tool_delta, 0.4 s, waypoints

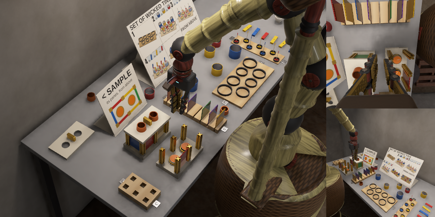R 89 1230 1134, -1 100 -2, 80 -1 -60, 16. Base. Camera 1398, 2 74 68, 100 -2 0

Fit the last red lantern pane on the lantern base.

R609399520501502500500 B500500500
